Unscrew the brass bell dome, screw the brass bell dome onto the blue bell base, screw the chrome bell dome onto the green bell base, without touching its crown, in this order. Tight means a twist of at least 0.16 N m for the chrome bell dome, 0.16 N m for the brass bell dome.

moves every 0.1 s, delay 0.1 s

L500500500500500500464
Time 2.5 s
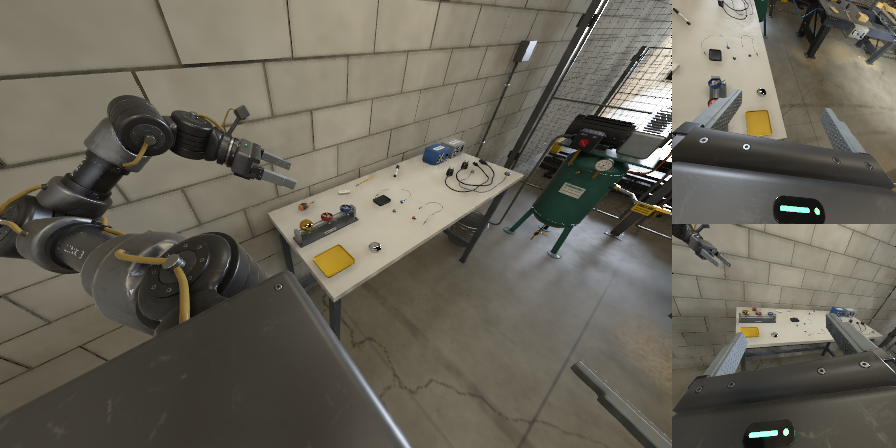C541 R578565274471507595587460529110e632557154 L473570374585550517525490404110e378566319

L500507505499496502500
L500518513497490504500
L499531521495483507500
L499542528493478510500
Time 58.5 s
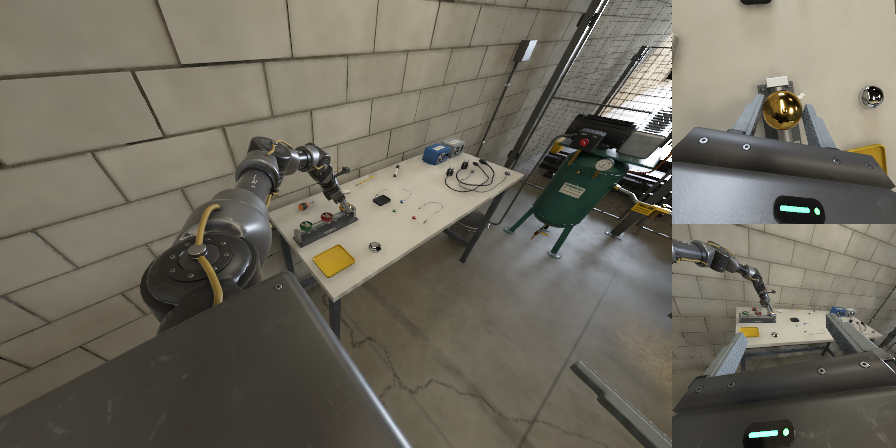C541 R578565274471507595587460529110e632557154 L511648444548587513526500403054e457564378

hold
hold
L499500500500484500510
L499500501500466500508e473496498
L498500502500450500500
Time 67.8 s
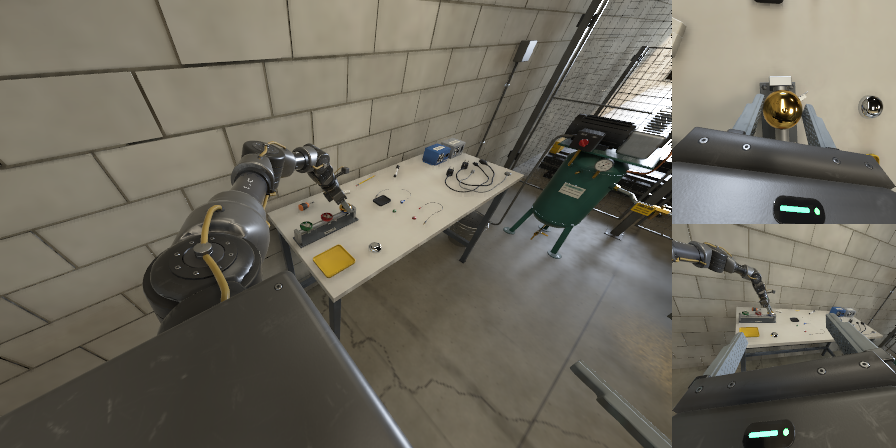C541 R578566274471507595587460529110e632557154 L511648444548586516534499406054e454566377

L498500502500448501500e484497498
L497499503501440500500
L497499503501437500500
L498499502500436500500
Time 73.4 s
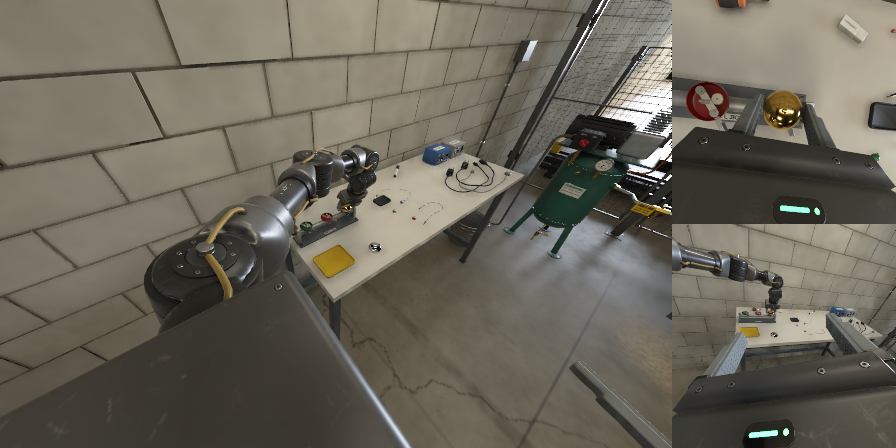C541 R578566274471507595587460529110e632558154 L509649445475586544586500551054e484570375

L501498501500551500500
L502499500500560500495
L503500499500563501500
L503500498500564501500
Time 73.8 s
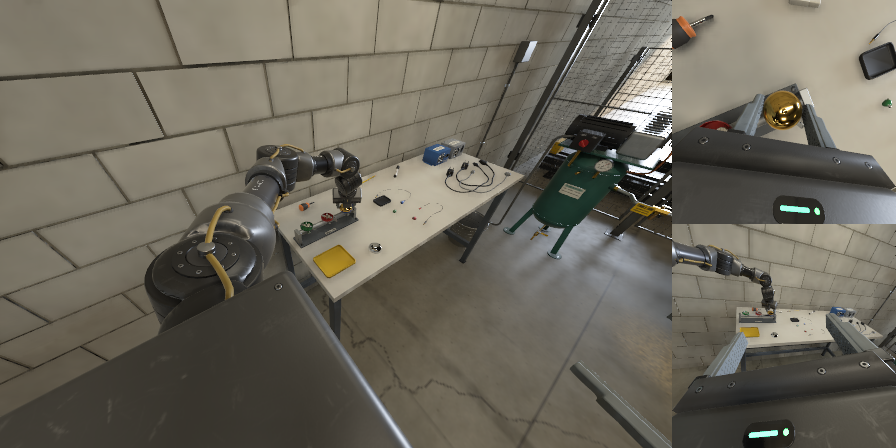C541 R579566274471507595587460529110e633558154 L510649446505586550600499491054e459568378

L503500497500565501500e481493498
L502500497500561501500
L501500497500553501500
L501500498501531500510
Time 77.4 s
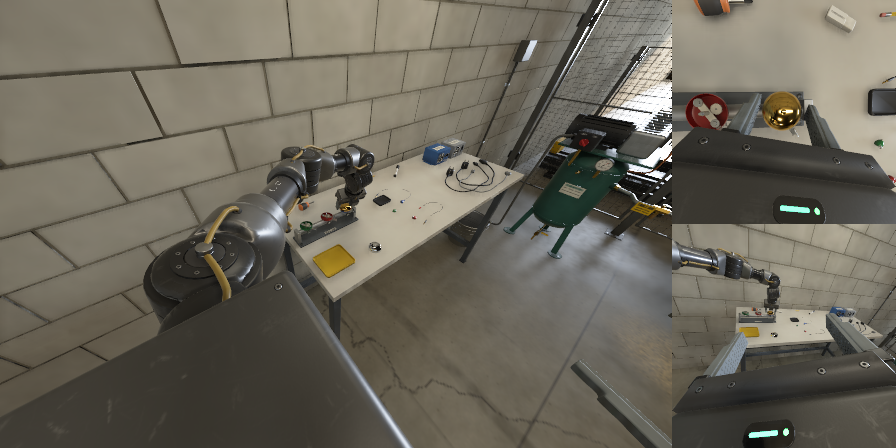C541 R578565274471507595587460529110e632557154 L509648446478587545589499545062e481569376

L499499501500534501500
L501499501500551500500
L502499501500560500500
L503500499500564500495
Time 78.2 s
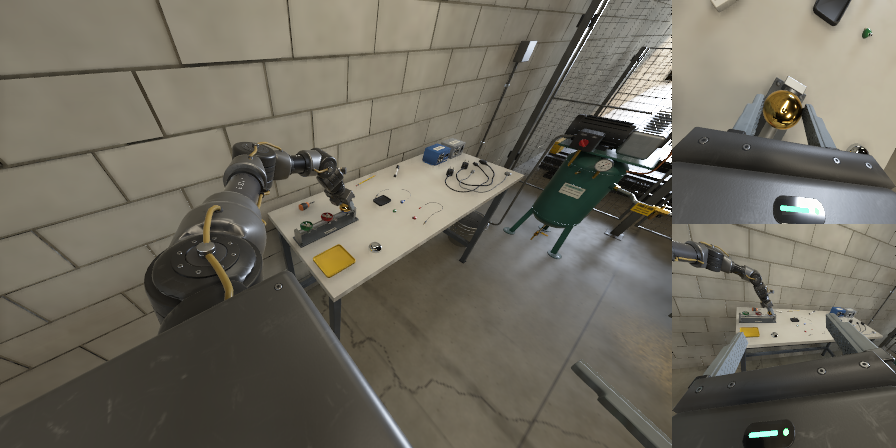C541 R579565274471507595587460529110e633557154 L511648445535587536573499432054e449566377

L501500498501539500500
L501499499501520500500
hold
hold
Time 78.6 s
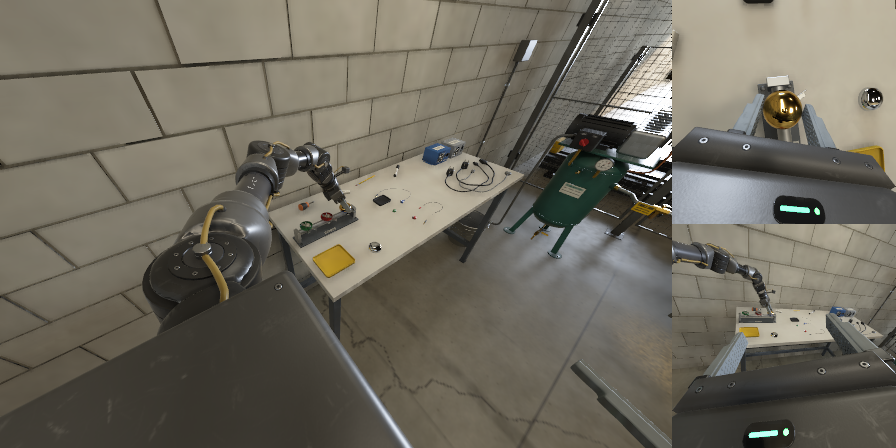C541 R578565274471507595587460529110e632557154 L511648444549586513526499404054e457566378

hold
L500500500500484501510
L499500501500466501509e469496496
L498500502500450500500
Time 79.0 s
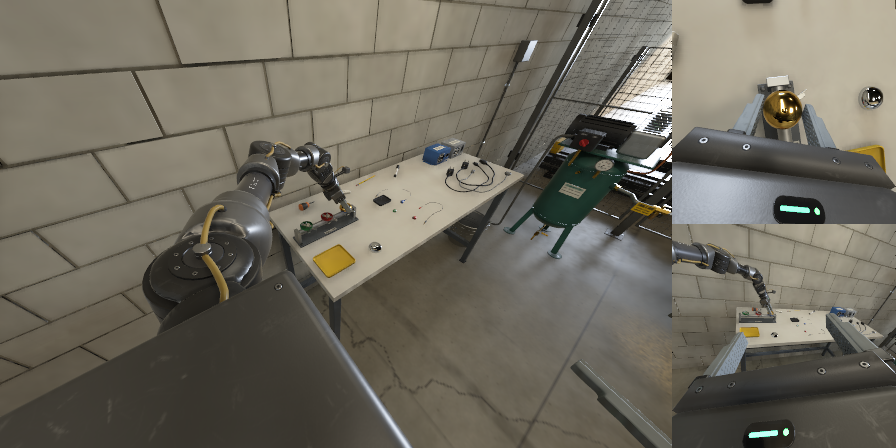C541 R578565274471507595587460529110e632557154 L511648445547587516532500405054e456566378

L498499502500442499500
L498499502501438500500
L498499501501437500500
L498499501500436500500
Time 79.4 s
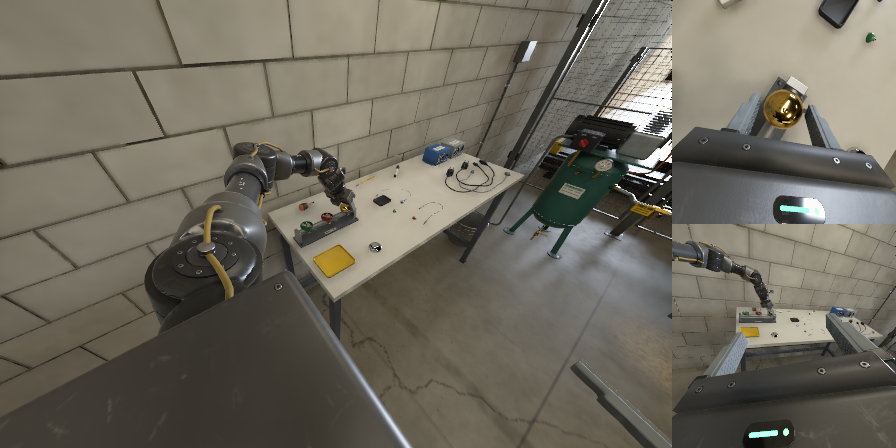C541 R579565274471507595587460529110e633557154 L511648445523587544589500454063e451566377

L497499501500437500500
L497500499500446501500
L498501498500457501488
L499500498500483501500e535497496
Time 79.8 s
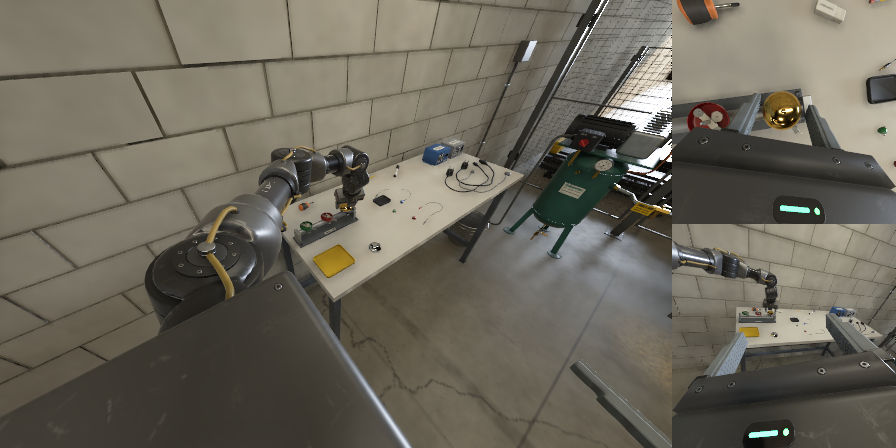C541 R578565275471507595587460529110e632557154 L509648446484587547594499535063e475570377

L500499498500511501500
L502499500500535500500
L502499500499550500500
L502499500499559500495
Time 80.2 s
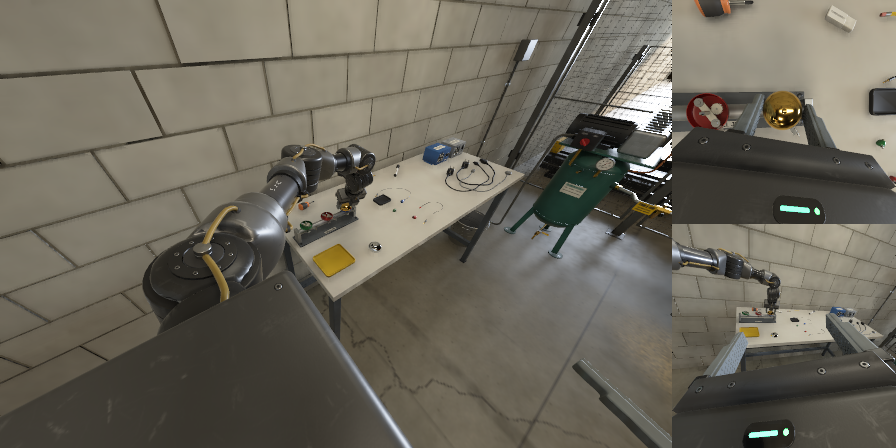C541 R578565274471507595587460529110e632557154 L509647446485586548595500530054e473567378

L503499499500563501500
L503500498500564501500
L503500497500564501500
L502500497500561500500
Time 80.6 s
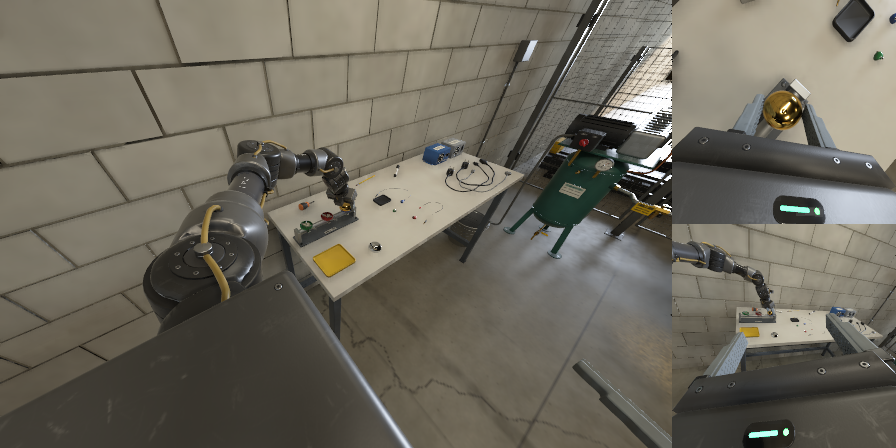C541 R579565274471507595587460529110e633557154 L511647446526587543586499449054e450565377

L501500497501553500500
L501500498501532500510
L500500499501498501508
L499500501501467501500
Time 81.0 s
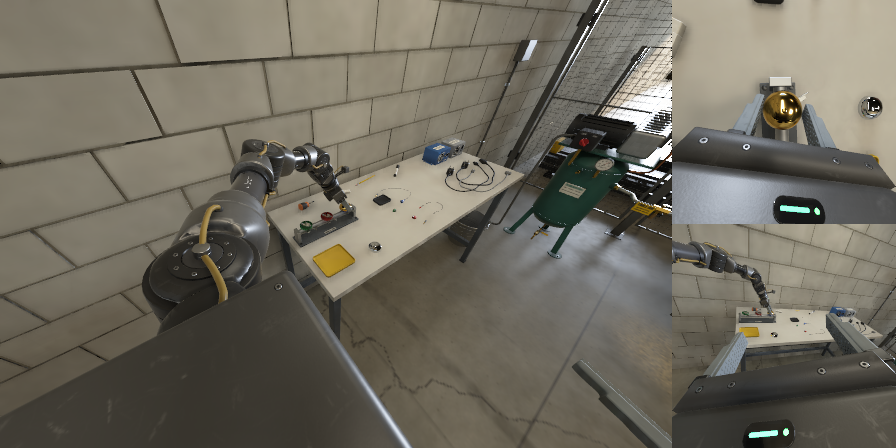C541 R578565274471507595587460529110e632557154 L511647444548586516534499406054e454565377

L497499503501447501500e482498497
L497498503500439500500
L498499503500437500500
L498500502500436500500
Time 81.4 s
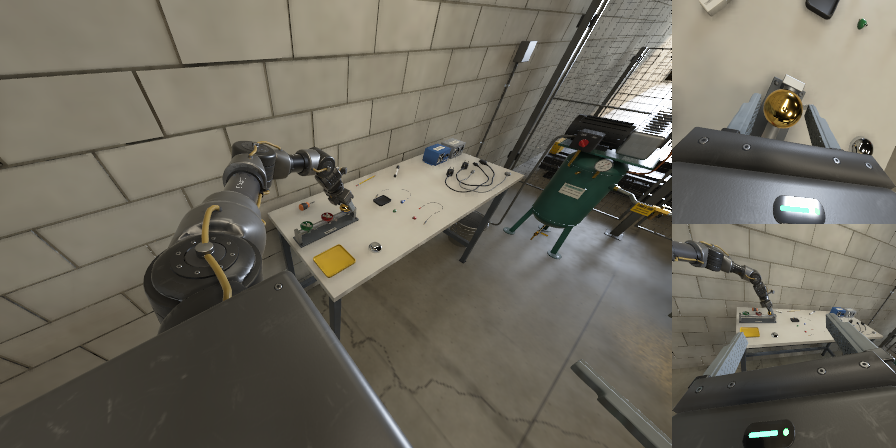C541 R579565275471507595587460529110e633557154 L511648445529587540581500442062e450566377

L498500501501436501500
L497500500500440501500
L497500499500449501500
L497500497500465501489e563501492
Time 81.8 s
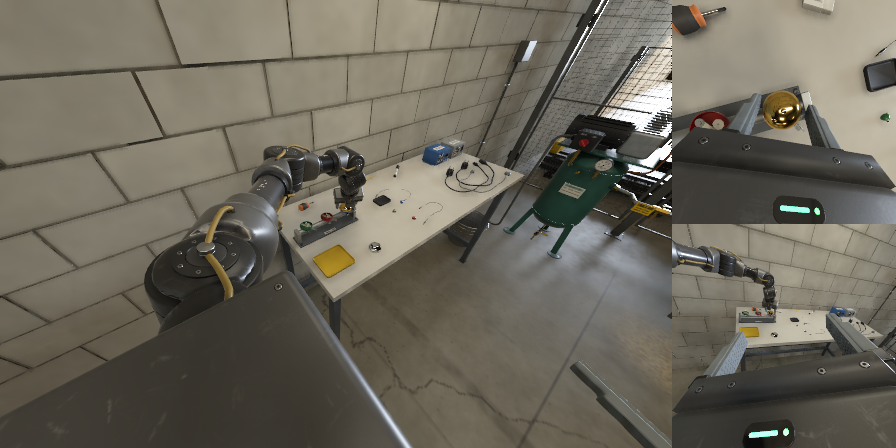C541 R578565275471507595587460529110e632557154 L510648446489587549597499524062e471569378

L499500498500494501500
L500498500500520501500
L501498502500542500500
L501499501500555500500
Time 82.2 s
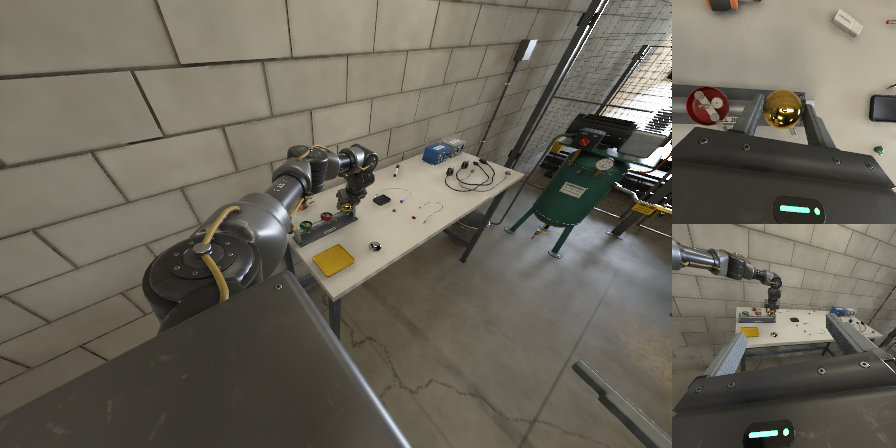C541 R578565275471507595587460529110e632557154 L509648446480586546592500539054e477568377

L503499500500562500495
L503499499500564501500
L503500498500564501500
L503500497500564501500
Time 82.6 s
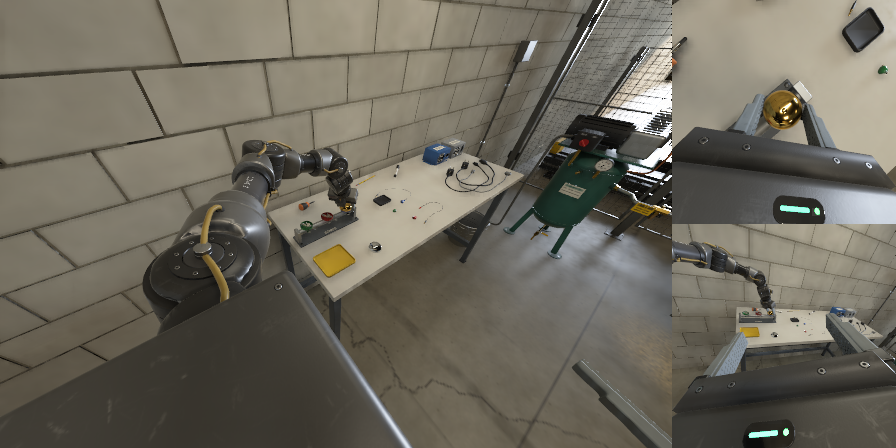C541 R579565274471507595587460529110e633557154 L511648446520587546592499461054e452565378

L502499497501558500500
L501500497501548500510
L501499499501518500508
L500499500501484501500
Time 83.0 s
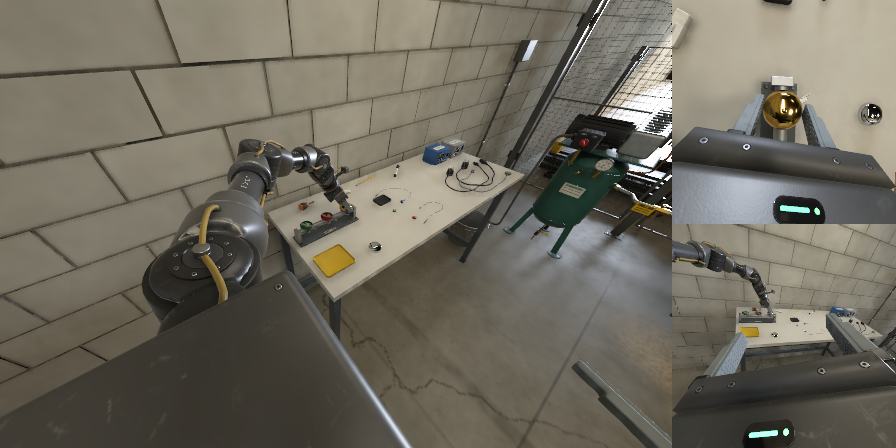C541 R579565274471507595587460529110e633557154 L511648444547586518537499407054e453565377

L499499502501457501500e478497497
L496499503500443500500
L497499503500438500500
L498500502500437500500
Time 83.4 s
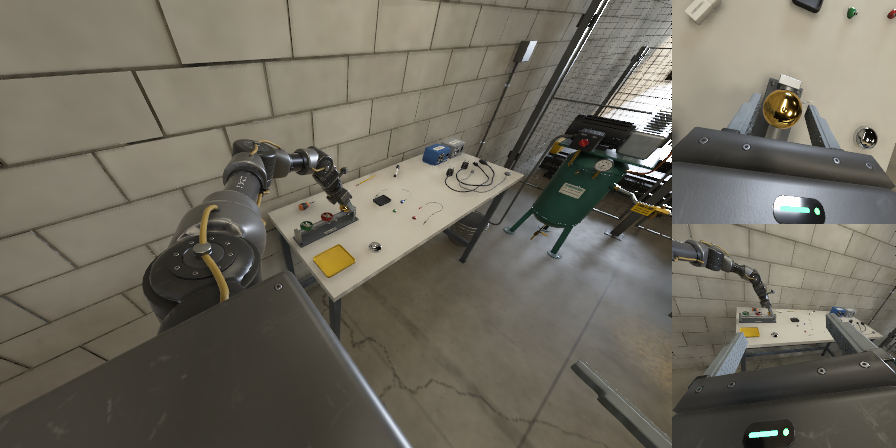C541 R579565275471507595587460529110e633557154 L511648445534587536573499432062e449565377

L499500502501436501500
L497500501501437501500
L497499499500443501500
L497500498500453501489
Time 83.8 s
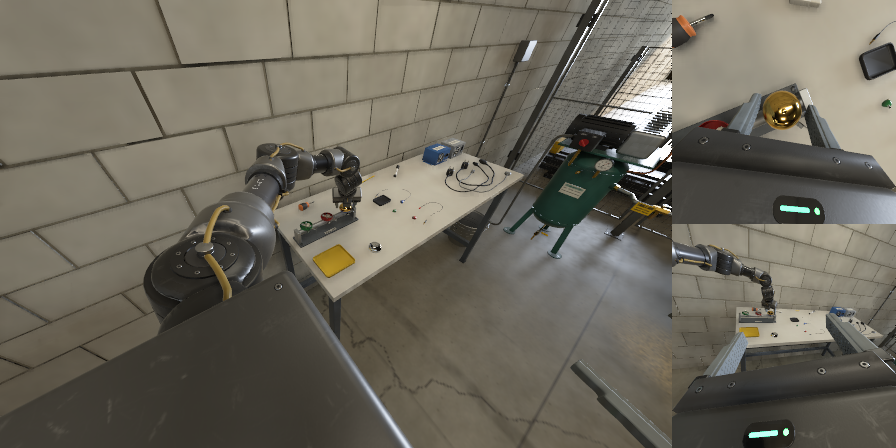C541 R578565275471507595587460529110e632557154 L510648446494586550599499513062e466568378

L498500498500477501500
L500500499500508501500
L501499501500534500500
L501499501500551500500
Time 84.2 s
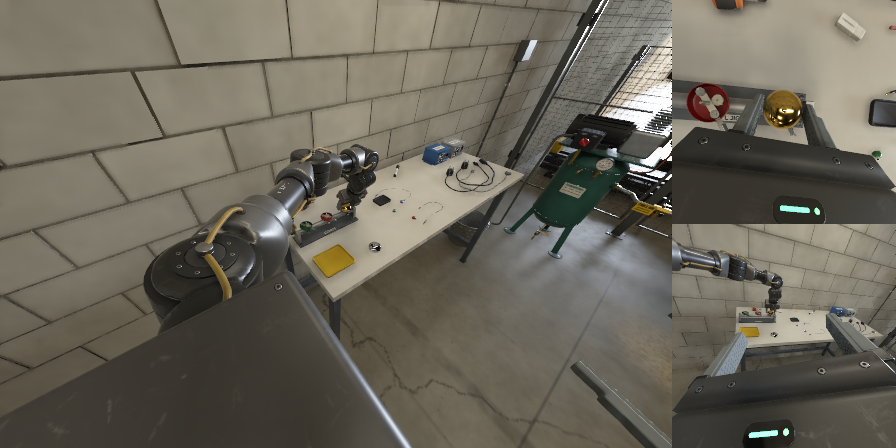C541 R578565275471507595587460529110e632557154 L509648446478586545590500544054e480569376

L502499501500560500495
L503500499500564501500
L503500498500565501500
L503500498500565501500
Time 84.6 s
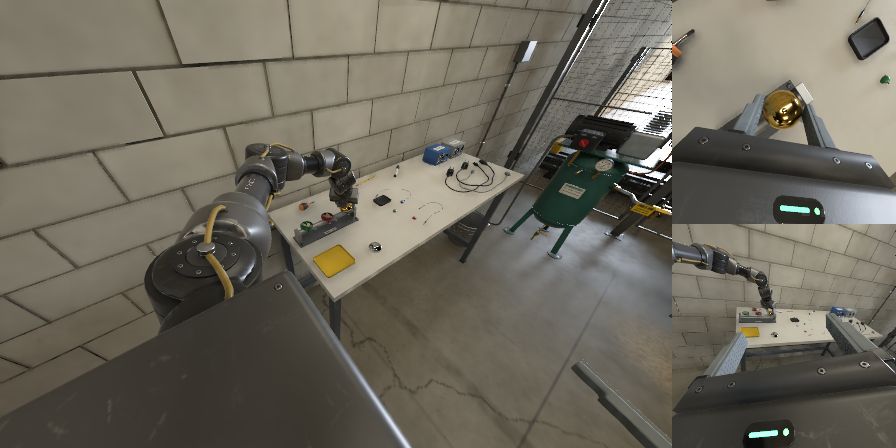C541 R579565274471507595587460529110e633557154 L511648446516586548595499470054e454567377

L502500497500561501500
L502500497500553500500
L501500498501539500500
L501499499501520500500
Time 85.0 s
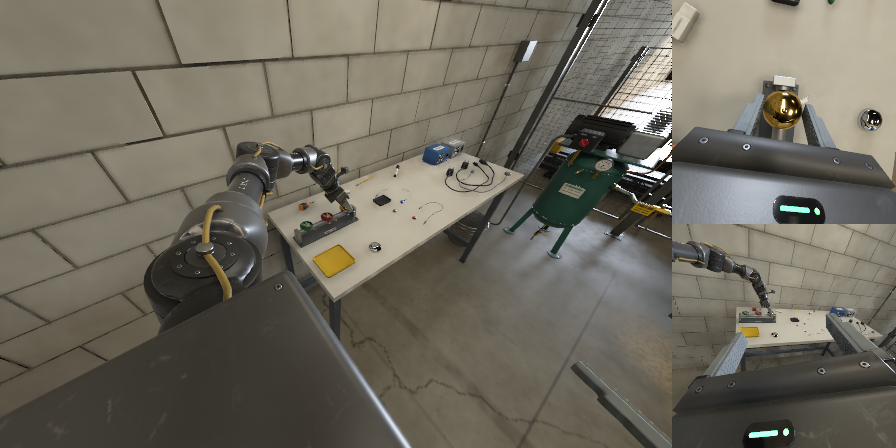C541 R579565274471507595587460529110e633557154 L511648445546587520542499409054e453566377

hold
hold
hold
L500500500500484500510e481496499
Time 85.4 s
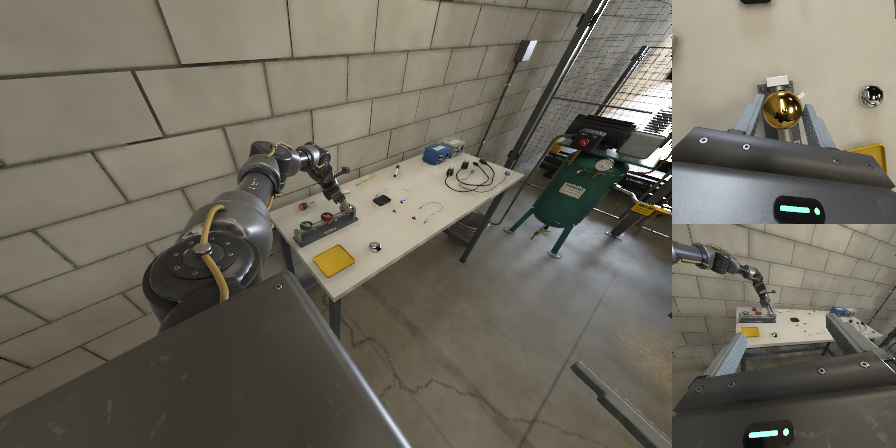C541 R578565274471507595587460529110e632557154 L511648444549586512525500403054e458566378

L499500501500466500509
L498500502500450500500
L497499502500442500500
L498498503500438500500
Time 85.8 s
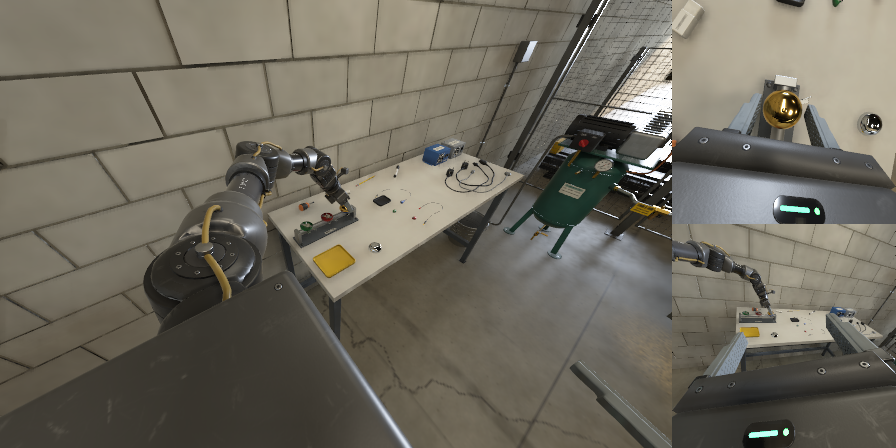C541 R579566275471507595587460529110e633558154 L511648445540587530561500421063e449566377

L498499501500436500500
L498500501500436500500
L497500500500438501500
L497500499500446501500
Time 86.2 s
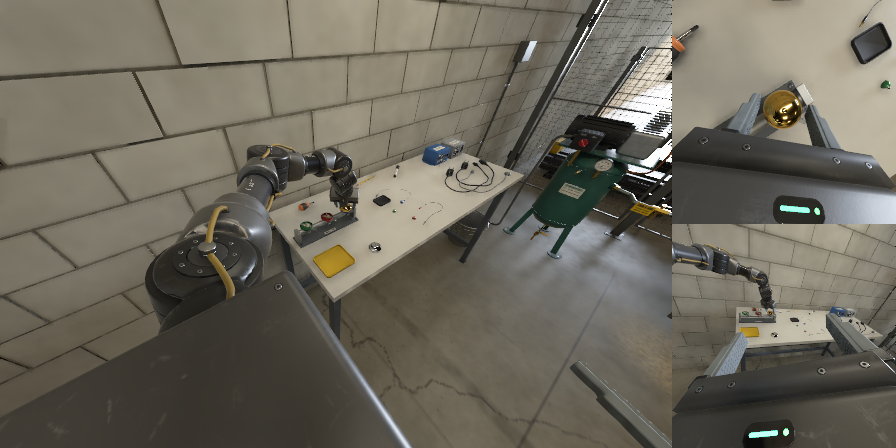C541 R579566275471507595587460529110e632558154 L510648446503587550600499496063e460568378

L498500498500456501488e576502491
L499500498500482501500
L500498499500511501500
L500498501500535500500
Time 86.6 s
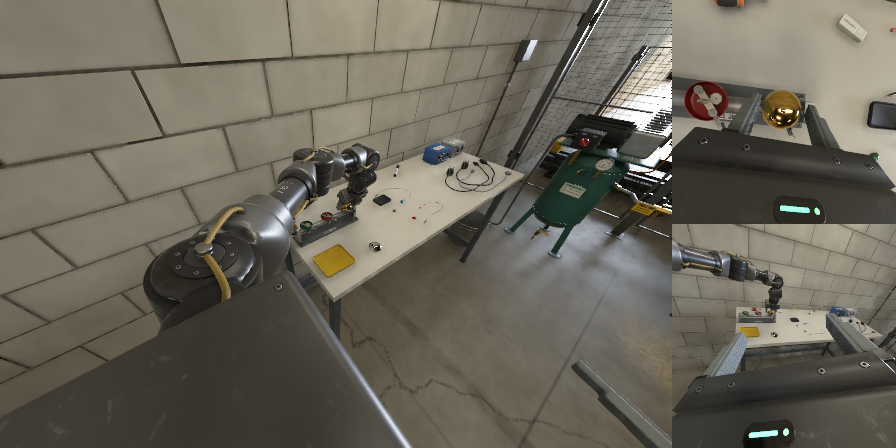C541 R578565274471507595587460529110e632557154 L509648445475587543586500550056e484569376

L501499501500551500500
R499500500 L502499500500560500500
L503500499500564501495
L503500498500564501500
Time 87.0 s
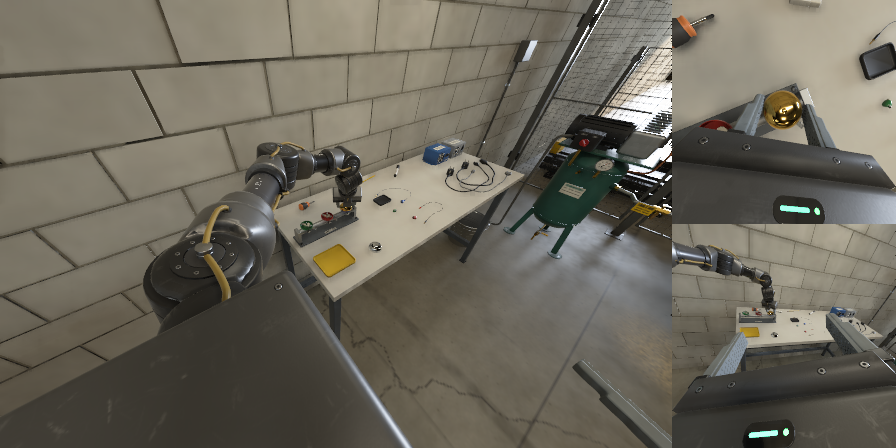C541 R579565274471507595587460529110e633557154 L510647446505587550600499491054e460566378

L503500497500565501500
L502500497500561500500
L502501497501553500500
L501500498501531500510
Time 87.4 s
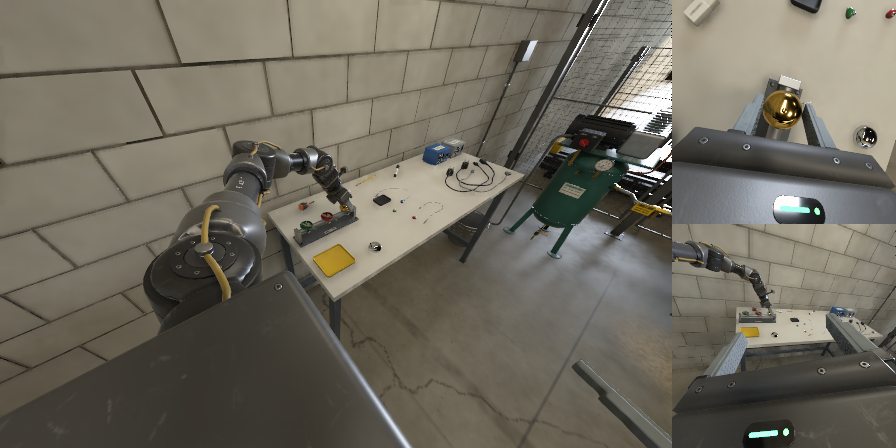C541 R579565275471507595587460529110e633557154 L511647445542587528557499418054e450565377

R501500499 L500500500501497501509e498496500
L499500501500468501500
L498500502500448500500
L497500502501439500500
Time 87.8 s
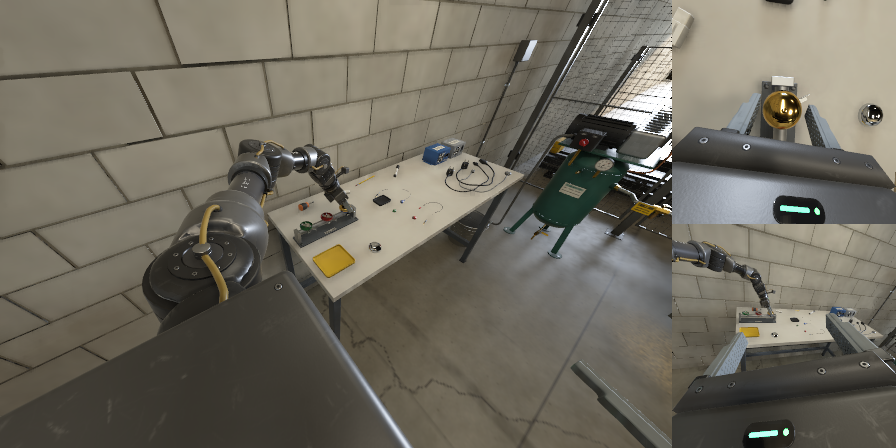C541 R578565274471507595587460530110e632558154 L511648445543587525551499414063e450565377

L497499503501437500500
L498499502500436500500
L497500502500435501500
L497500500500440501500
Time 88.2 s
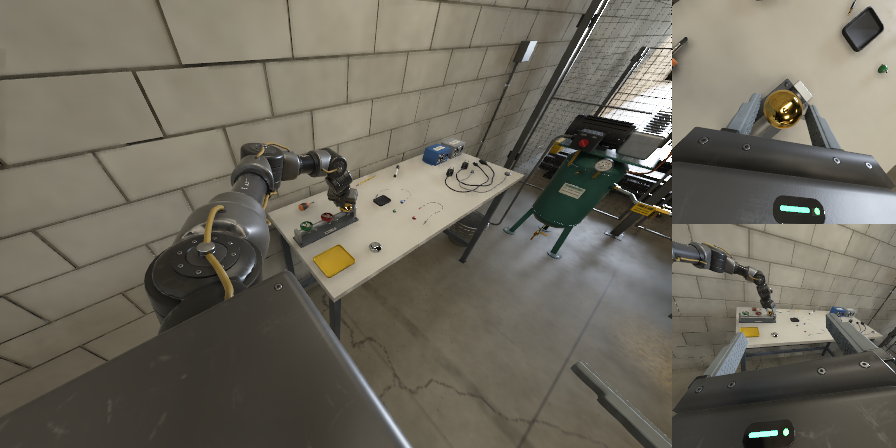C541 R579565274471507595587460529110e633558154 L510648446510587549598499482063e456567378

L498500499500449501500
L498500498500465501488e564502491
L499499498500494501500
L499498500500520501500
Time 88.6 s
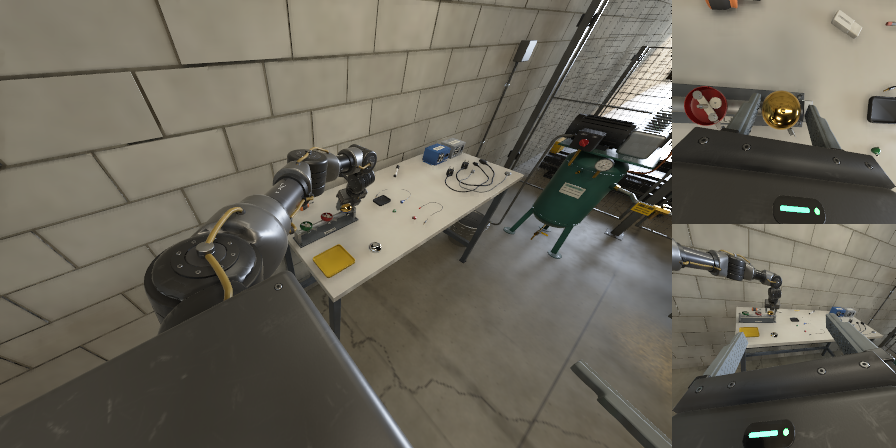C541 R578566274471507595587460529110e632558154 L509648446476587544587499549059e483570376

L501498501500542500500
R498499500 L502499501500555500500
L503499500500562500495
L503499499500564501500
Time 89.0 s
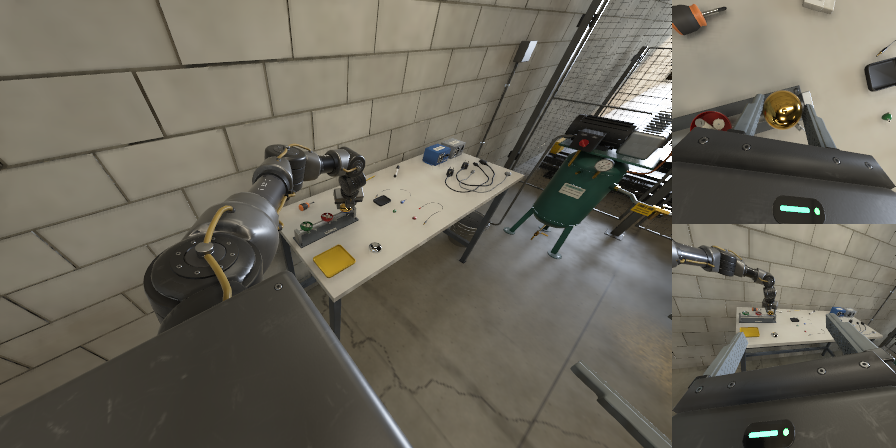C541 R579566274471507595587460529110e633558154 L510649446499587550600499504054e464567378

L503499498500565501500
L503499497501564501500
L502499497501558500500
L501499497501549500510
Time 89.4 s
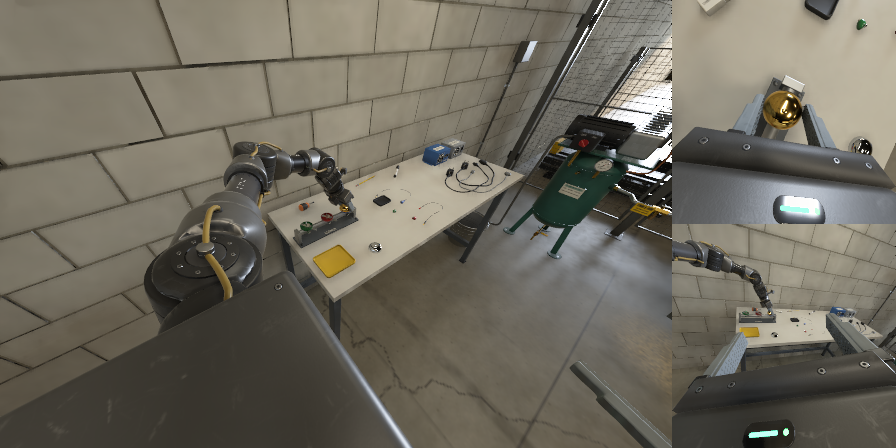C541 R579566275471507595587460529110e633558154 L511648445537587533567499426054e449566377

L501499498501519500508
L500499500501484501500e487496499
L498499502501457501500
L496498503501444500500
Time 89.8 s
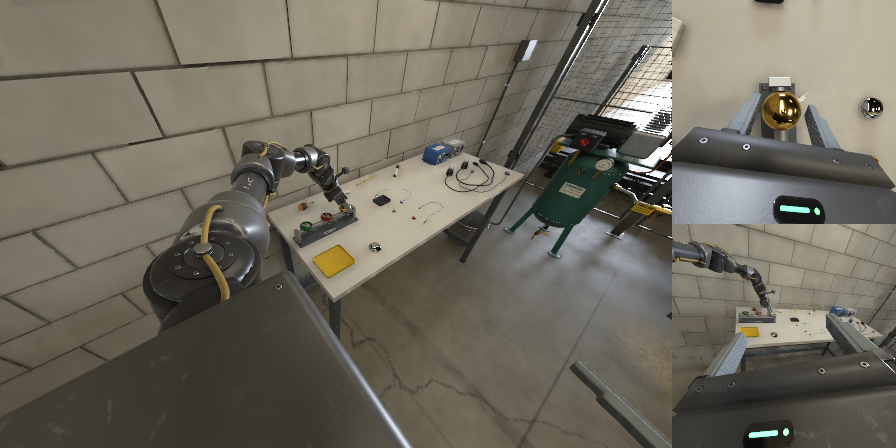C541 R578566275471507595587460530110e632558154 L511648444545587521543499410062e452565377

L497499503500437500500
L498500503500436500500
L499500502500436500500
L497499500501437501500
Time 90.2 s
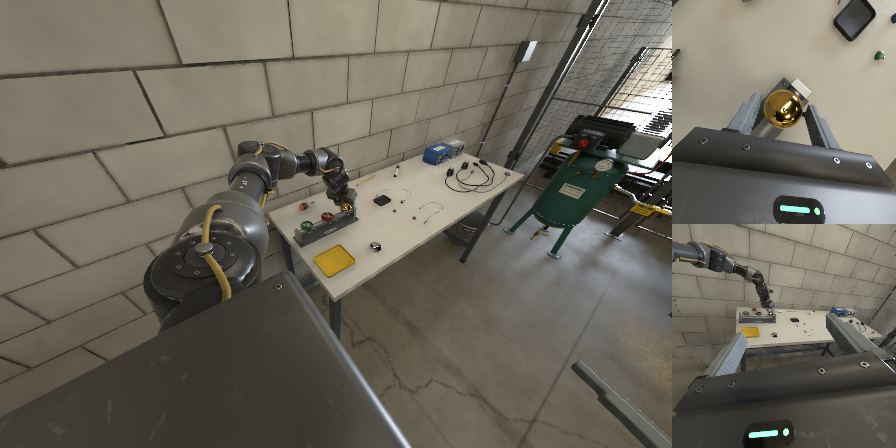C541 R579565275471507595587460529110e633557154 L510648446515587547595499470062e454566378

L497499499501444501500
L497500498500453501500e580505491
L498500497499468501500
L500498498500484501500
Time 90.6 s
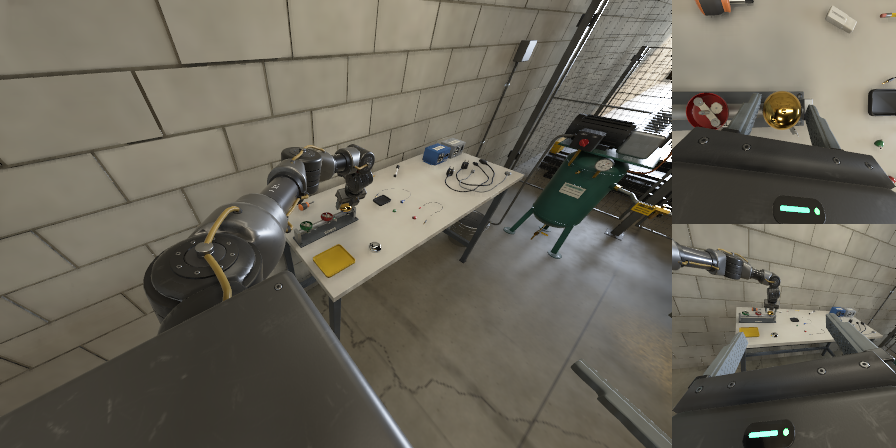C541 R578565275471507595587460529110e632557154 L509648446478587545589499545062e481569376

hold
L498500500
hold
L500500500500503500486
